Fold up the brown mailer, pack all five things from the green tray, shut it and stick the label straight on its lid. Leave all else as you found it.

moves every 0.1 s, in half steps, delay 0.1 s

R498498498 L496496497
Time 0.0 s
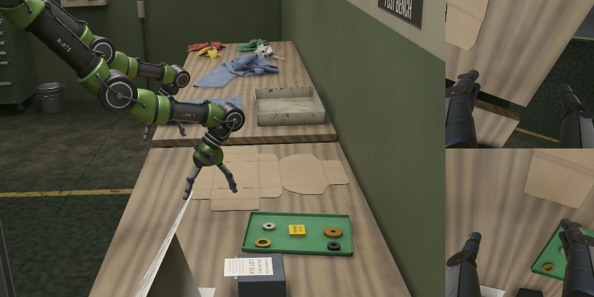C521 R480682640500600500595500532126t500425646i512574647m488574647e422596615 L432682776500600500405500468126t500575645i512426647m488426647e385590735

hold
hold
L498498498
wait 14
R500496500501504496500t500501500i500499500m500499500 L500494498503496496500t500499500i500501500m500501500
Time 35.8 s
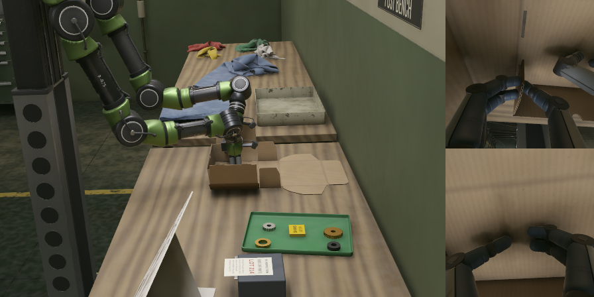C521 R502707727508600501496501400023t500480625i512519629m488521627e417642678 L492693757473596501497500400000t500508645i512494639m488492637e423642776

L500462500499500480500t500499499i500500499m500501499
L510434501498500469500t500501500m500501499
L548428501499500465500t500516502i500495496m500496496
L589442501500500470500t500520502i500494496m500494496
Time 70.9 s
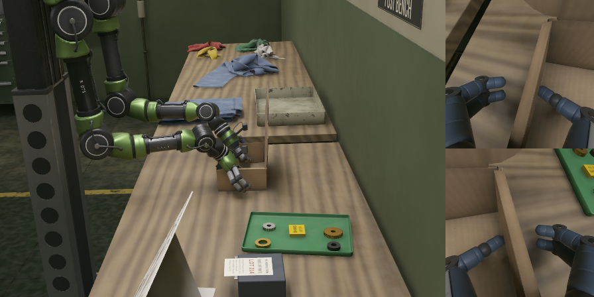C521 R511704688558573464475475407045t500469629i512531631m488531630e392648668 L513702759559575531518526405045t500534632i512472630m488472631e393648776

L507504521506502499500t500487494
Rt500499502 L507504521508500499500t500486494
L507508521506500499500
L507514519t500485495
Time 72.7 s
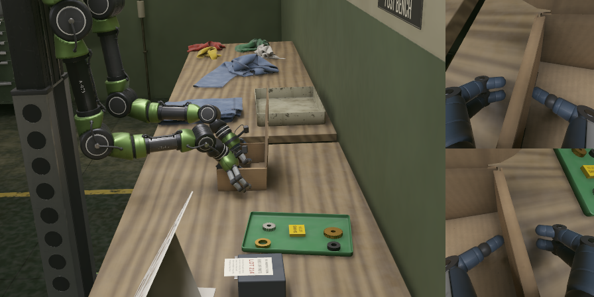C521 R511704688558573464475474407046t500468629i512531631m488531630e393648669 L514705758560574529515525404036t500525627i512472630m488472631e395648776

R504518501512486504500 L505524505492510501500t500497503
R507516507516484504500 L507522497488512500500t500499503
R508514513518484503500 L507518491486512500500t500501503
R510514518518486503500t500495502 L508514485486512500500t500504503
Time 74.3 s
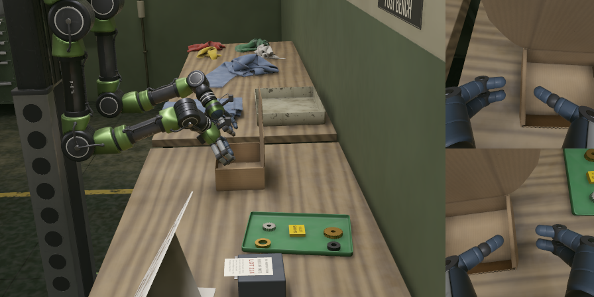C521 R497675688558581496495499400046t500468630i512531631m488531630e380648666 L500676759559581499496502400040t500529630i512472630m488472631e383648777

R486460470 L490460531
hold
L497494506
hold
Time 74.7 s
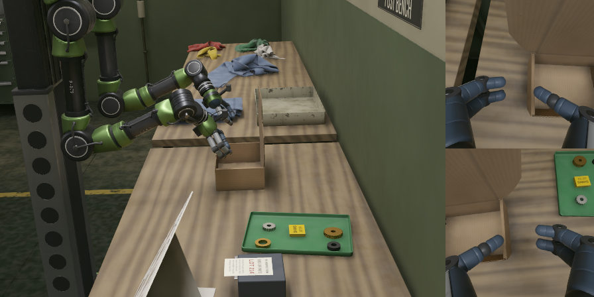C521 R495668683557582496495498400046t500468630i512531631m488531630e380648667 L498669764558581499496502400040t500529629i512472630m488472631e384648777

hold
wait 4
L496500501
hold
hold
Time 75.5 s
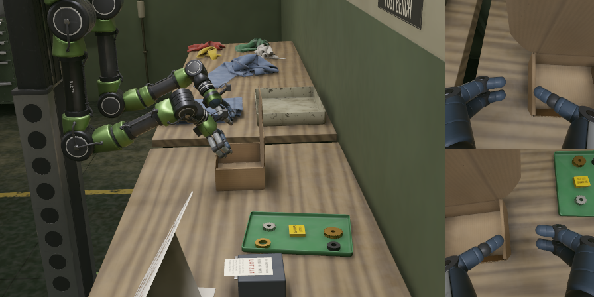C521 R495668683557582495495498400046t500468630i512531631m488531630e380648667 L498669765558582500496502400040t500529629i512472630m488472631e384648777

L498498500
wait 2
R494522457503506521500 L479462521
R490544414506512543500 L459428545
R489562377509518562500 L445398563
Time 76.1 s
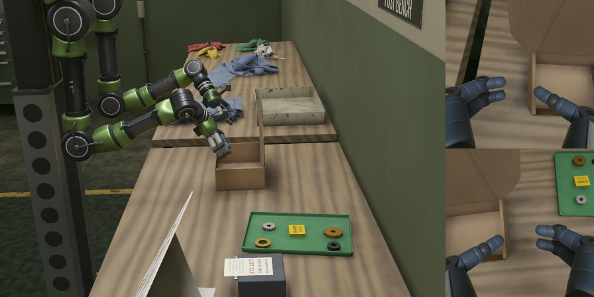C521 R495669682555583495494498400046t500468630i512531631m488531630e380648667 L498668765558582500496502400040t500529629i512472630m488472631e384648777

R487568367510520570500 L440390568
R487568367510518570500 L440390568
R486564375509518566500 L444396565
R489546408505512549500 L457422548
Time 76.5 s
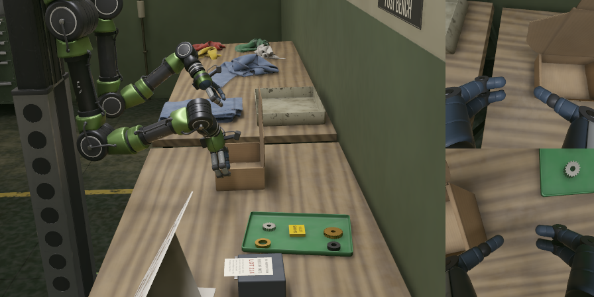C521 R492680662523597497485500401046t500468630i512531631m488531630e396648665 L489651776558581499496502400040t500529629i512472630m488472631e384648776

R492526444502508531500 L473452531
L486478514
hold
hold
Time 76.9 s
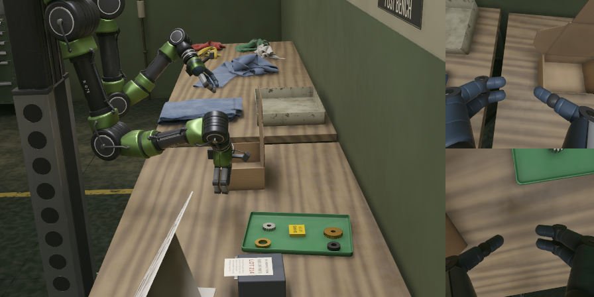C521 R491686650500600499479499402046t500468630i512531631m488531630e406646660 L484642782558581500496502400040t500529629i512472630m488472631e387648777

R498500500
hold
hold
B503498500
B511491501
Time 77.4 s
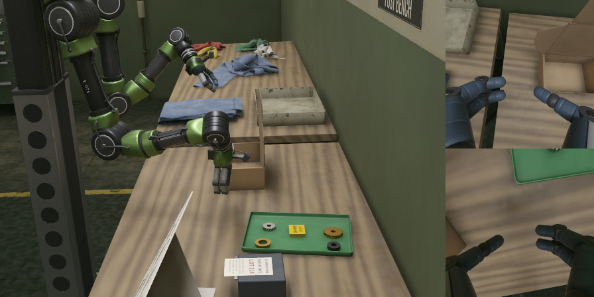C521 R491686650500600498479498402046t500468630i512531631m488531630e406646660 L483641782558582500496502400040t500529629i512472630m488472631e388648777

B523480501
B534471502
B541465502
B545461502
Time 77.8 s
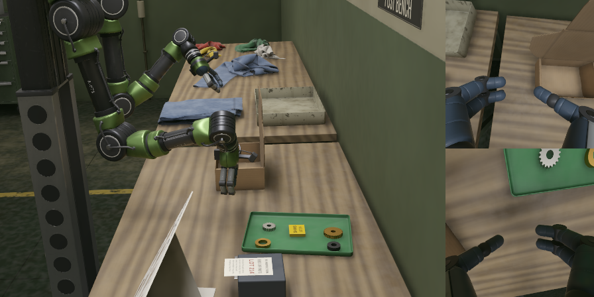C521 R498686644501600497479498402046t500468630i512531631m488531630e415646653 L490641777558581499497502400040t500529629i512472630m488472631e396648770

B545461502
B540466502
B531473502
B521482501
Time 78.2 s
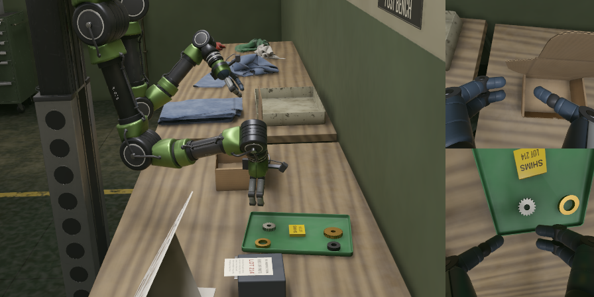C521 R518687627500600498480498402046t500468630i512531631m488531630e433646638 L510641759558582501497503400040t500529629i512472630m488472631e413648754

hold
hold
hold
hold
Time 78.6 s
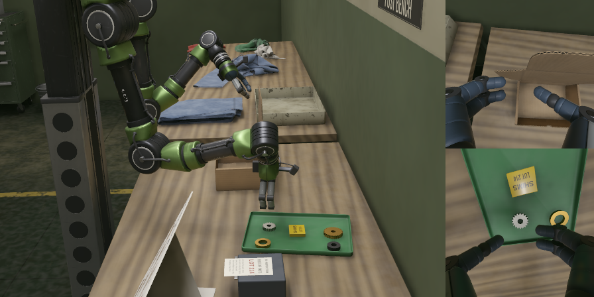C521 R523687623500600498480498402046t500468630i512531631m488531630e438646633 L514641755558582501497502400040t500529629i512472630m488472631e418648749

hold
hold
hold
hold
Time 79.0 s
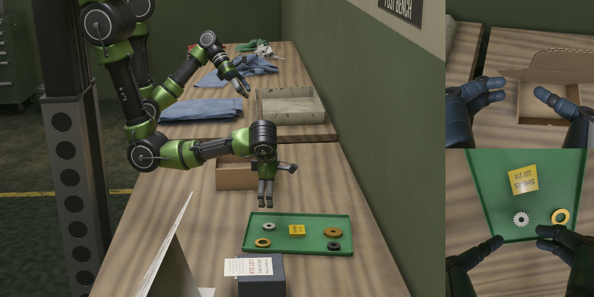C521 R523687623500600498480498402046t500468630i512531631m488531630e438646633 L514641756558582500497502400040t500529629i512472630m488472631e418648749

hold
R498532498502498500500t500497503i500504503m500503504
R503564492
R503586490504498499500
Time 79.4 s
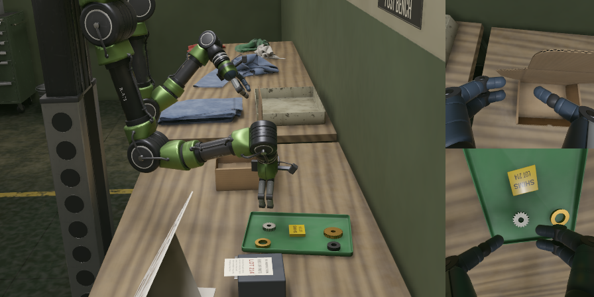C521 R522687623500600498480498402048t500467630i512532631m488532631e438646633 L514641756558581500497502400040t500529629i512472630m488472631e418648749

R503582492i500501501
R501572496
R498558500
R498540500
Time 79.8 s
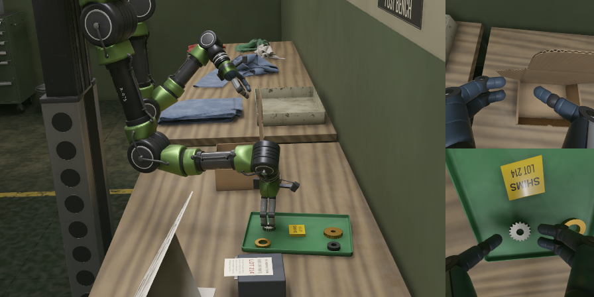C521 R523701622500600500481500402053t500465633i512535634m488534634e438646633 L514641756558582500497502400040t500529629i512472630m488472631e418648749

R498522502
R498510500
hold
hold
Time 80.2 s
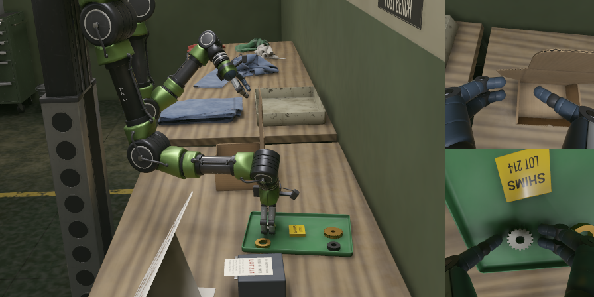C521 R523705622501600500481500402052t500465632i512535634m488534634e438646633 L514641756558581500497502400040t500529629i512472630m488472631e418648749

hold
R498508500t500509497i500491497m500492497
R498510500t500512497i500488497m500488497
R498512500
R498510500t500511500i500494499m500490499
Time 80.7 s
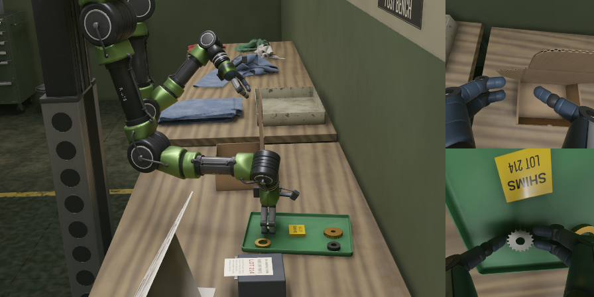C521 R523706622501600500481501402036t500473629i512526631m488526631e438646632 L514641756558582500497502400040t500529629i512472630m488472631e418648749

Rt500499500i500494499m500500499
hold
Rt500501500i500499500m500498499
Rt500507498i500497498m500494498
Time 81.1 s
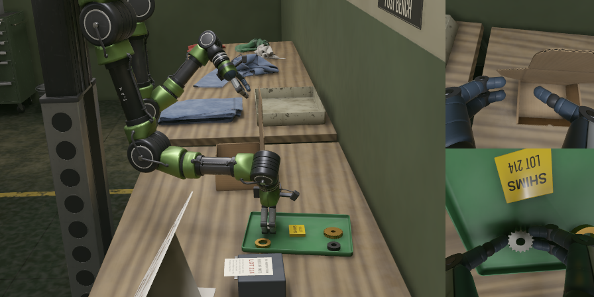C521 R524706622501600500481501402032t500474628i512521631m488526630e438646632 L514641756558581500497502400040t500529629i512472630m488472631e418648749

Rt500513495i500493497m500490497
Rt500517492i500490495m500487495
Ri500489495
R496506499t500515493
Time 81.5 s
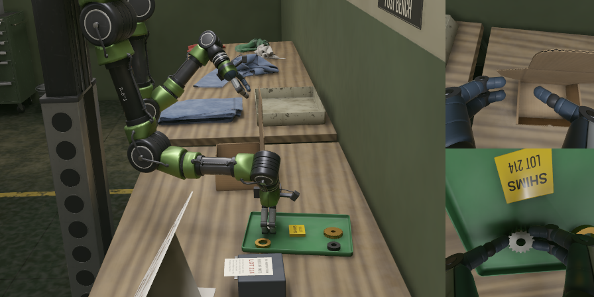C521 R524707622501600500481500402029t500477628i512521630m488525630e438646632 L514641756558582500497502400040t500529629i512472630m488472631e418648749

Rt500514494
hold
R496494499
R496474499
R495444507
R493408519 L498498500
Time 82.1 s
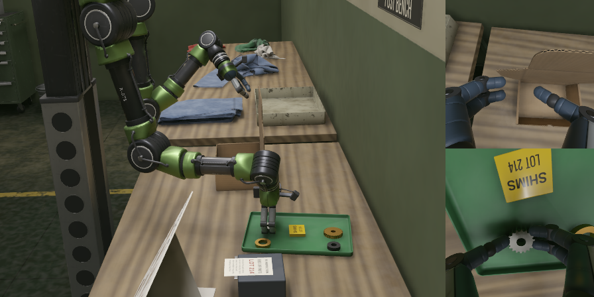C521 R523706622501600500481500402029t500477627i512522631m488525630e438646633 L514641756558582500497502400040t500529629i512472630m488472631e418648749

R482398554500502500500
R470412597498506502500
R457434633498508500500
R448450652500510498500
